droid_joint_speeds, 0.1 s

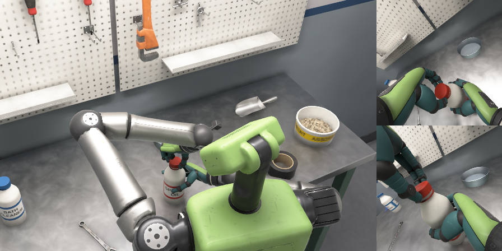R joints 34 36 -63 122 26 -34 98, 428 81 990, -11 90 -42, 99 12 0, 68, tips 15 11 124, 21 99 126, 4 88 126, -12 90 121, -27 90 108. L joints 114 23 -104 124 78 -100 130, 429 70 1092, -1 3 -100, -85 -53 0, 34, tips 16 -23 124, 23 -73 126, 6 -71 125, -10 -43 56, -22 -42 51. Camera -570 366 2199, 70 -23 -67, -27 -96 5

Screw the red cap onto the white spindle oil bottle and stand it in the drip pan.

[0.01, 0.00, 0.00, -0.01, 0.01, 0.00, 0.00, 0.45, 0.000, 0.000, 0.000, 0.000, 0.000, 0.000, 0.000, 0.000, 0.000, 0.000, 0.000, 0.000, 0.000, 0.000, 0.000, 0.01, 0.49, -0.02, 0.31, -0.48, 0.74, -1.34, 0.80, 0.000, 0.000, 0.000, 0.000, 0.000, 0.000, 0.000, 0.000, 0.000, 0.000, 0.000, 0.000, 0.000, 0.000, 0.000]
